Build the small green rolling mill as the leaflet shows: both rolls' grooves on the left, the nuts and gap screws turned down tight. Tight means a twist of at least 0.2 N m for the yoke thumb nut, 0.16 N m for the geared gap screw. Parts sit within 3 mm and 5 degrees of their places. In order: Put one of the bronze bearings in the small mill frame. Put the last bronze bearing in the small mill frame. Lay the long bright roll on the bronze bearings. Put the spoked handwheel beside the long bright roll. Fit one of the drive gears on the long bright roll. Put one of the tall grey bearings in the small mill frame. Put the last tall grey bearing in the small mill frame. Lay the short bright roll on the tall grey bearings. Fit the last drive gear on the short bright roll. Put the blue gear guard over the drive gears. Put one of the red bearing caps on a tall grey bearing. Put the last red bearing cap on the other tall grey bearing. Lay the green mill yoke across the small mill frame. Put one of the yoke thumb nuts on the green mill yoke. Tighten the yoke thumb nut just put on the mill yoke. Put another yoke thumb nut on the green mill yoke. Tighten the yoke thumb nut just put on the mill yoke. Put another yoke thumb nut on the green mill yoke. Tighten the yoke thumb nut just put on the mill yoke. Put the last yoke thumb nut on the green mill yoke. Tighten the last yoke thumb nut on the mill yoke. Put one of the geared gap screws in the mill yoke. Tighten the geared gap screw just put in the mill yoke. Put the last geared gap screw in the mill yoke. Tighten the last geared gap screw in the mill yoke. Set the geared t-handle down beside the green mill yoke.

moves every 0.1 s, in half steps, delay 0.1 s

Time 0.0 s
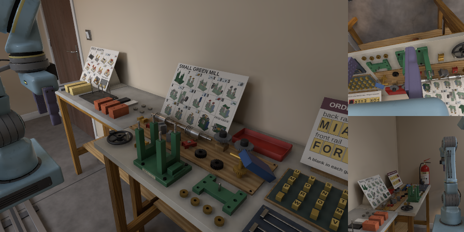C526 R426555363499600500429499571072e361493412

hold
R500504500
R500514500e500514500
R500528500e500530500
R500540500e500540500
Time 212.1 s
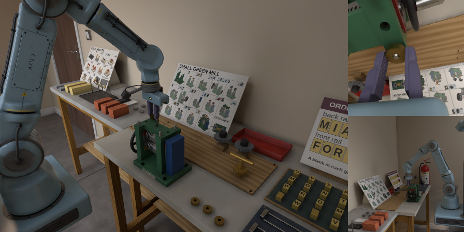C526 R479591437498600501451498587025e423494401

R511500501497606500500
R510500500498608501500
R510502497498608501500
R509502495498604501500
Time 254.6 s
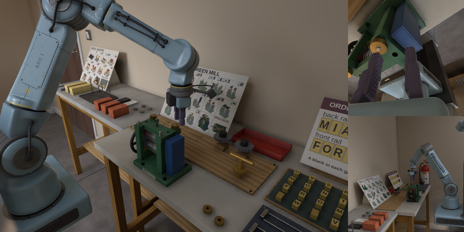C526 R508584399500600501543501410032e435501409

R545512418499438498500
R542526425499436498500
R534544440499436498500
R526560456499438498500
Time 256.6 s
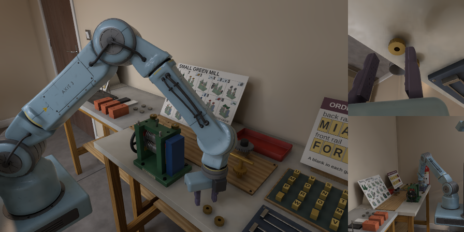C526 R525628365499600499597501525038e469522385

R495524494
R496520498
R497510500
hold
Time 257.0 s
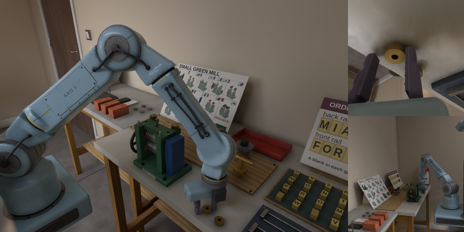C526 R525633364499600499597501525038e470524384

R500500500
R500500500500500500462
hold
hold
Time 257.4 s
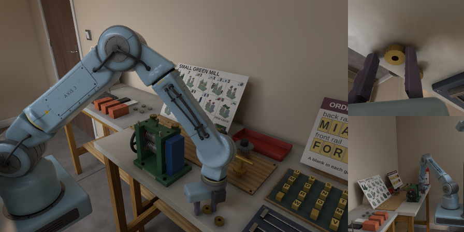C526 R525633364499600499597501525031e470524384

hold
hold
hold
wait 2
R499468498
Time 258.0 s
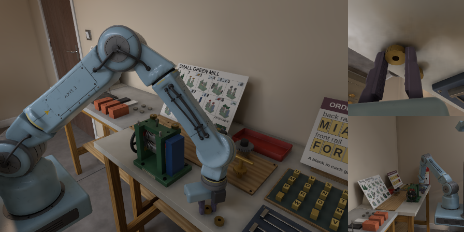C526 R525633364499600499597501525024e470524384

R498436501500496500500
R491430508500472500500
R484446515501448502500
R481452518501438502500
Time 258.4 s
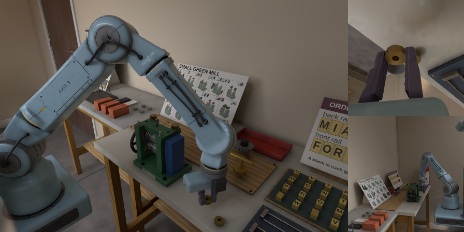C526 R523621365499600499592501539024e463516383

R479450519500436500500
R481450521500436500500
R481450521500436500500
R481452518500438500500
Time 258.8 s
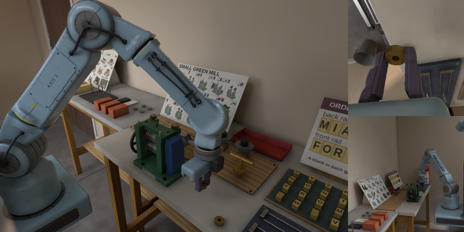C526 R519610369499600499563501578024e454508381

R481452518500438500500
R481450521500436500500
R479452519500436500500
R479452519500436500500
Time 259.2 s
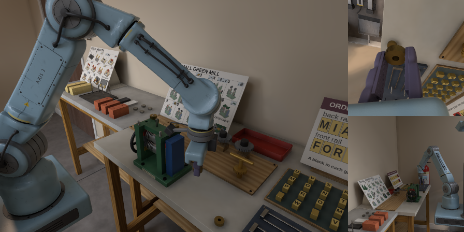C526 R515599374500600499519501598024e446502379

R479454519500436500500
R478456520498436501500
R478460523498436501500
R476464524500436500500
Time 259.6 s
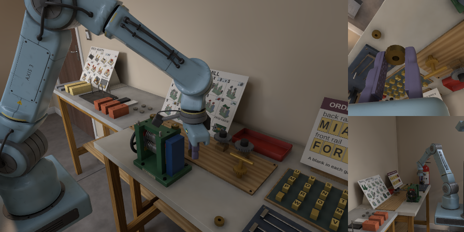C526 R510589378499600499470501595024e438497378

R473470527501436502500
R470476529501438502500
R469480532500438500500
R467486532500436500500
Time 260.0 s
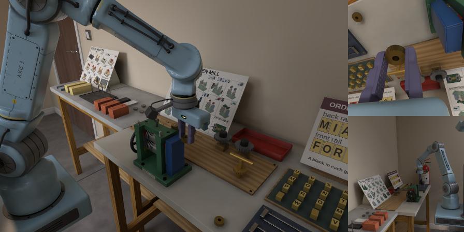C526 R504583384499600499429500570024e431494378

R463490534500436500500
R463494537500436500500
R462498538501438502500
R462500538501438502500
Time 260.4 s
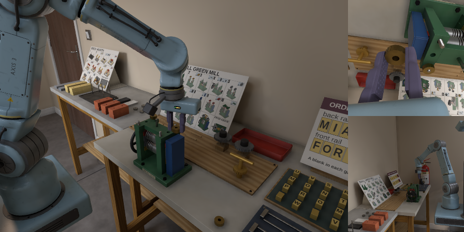C526 R496581392499600499404500528024e424492379

R462502538500436500500
R462502538500436500500
R462504536500436500500
R460504537500438500500
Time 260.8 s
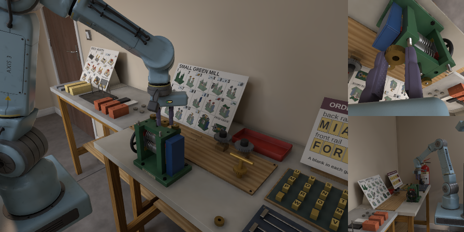C526 R487582401499600499402499479024e419490380

R458506541501438502500
R458508541501438502500
R459508538503436500500
R460510537503436500500
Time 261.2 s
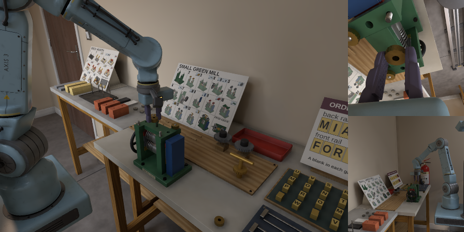C526 R478583409499600500424499435024e414489382

R460512537500436500500
R460512537500436500500
R462508536501442502500
R478506520501466502500
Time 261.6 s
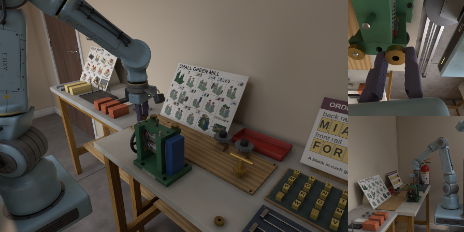C526 R469586418499600500463499407024e411488383

R492502506500488500500
hold
hold
hold
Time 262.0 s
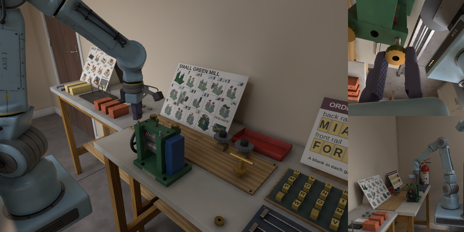C526 R468586419499600500473500404024e411488383

R500504500
R500508500
R500510500
R500510500
R500510500
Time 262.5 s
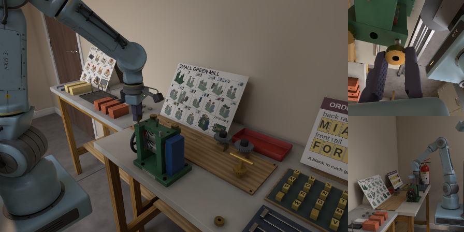C526 R467588419499600500473500404024e412489383

R500510500
R500510500
R502510499e512502493
R500510500
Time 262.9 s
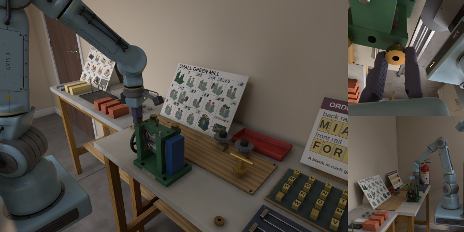C526 R467590419499600500473500404024e414489383

R500510500
hold
R500500500
hold
hold
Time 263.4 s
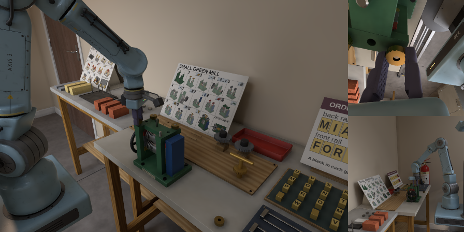C526 R468591419499600500473500404023e415489383

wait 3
R496500501500540500500
R493500503500580500500
R494500505498594501500
R494500505498596501500
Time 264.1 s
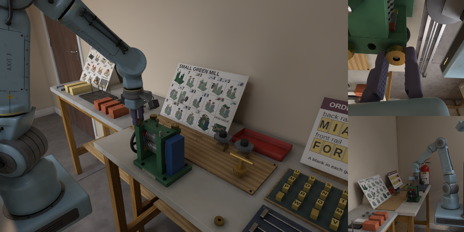C526 R467591420499600500438500421023e414489384

R495500507498596501500
R496500508498596501500
R498500507498596501500
R499500508498596501500
